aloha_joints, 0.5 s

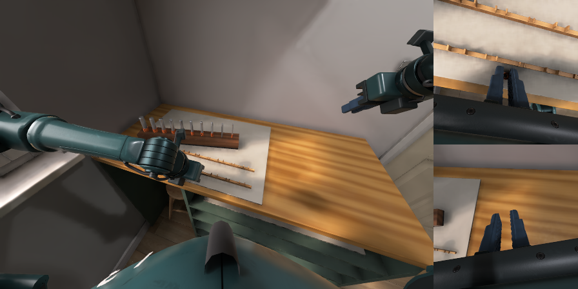R joints 126 79 -102 120 -99 76 42, 473 -349 232, 64 0 -76, 0 -100 0, 15. L joints 96 40 -107 132 -124 71 83, 401 90 26, 45 -15 -88, -30 -95 1, 9. Torso joints 265. Base. Head 1 42. Camera 113 2 418, 74 2 -67, 3 -100 0
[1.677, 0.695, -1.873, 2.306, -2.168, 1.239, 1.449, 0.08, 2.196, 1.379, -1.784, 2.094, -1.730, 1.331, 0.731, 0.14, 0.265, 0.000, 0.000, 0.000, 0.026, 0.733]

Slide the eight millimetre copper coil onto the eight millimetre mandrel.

[1.808, 0.520, -1.740, 2.050, -1.897, 1.310, 1.390, 0.00, 2.196, 1.379, -1.784, 2.094, -1.730, 1.330, 0.730, 0.14, 0.265, 0.000, 0.000, 0.000, 0.027, 0.733]
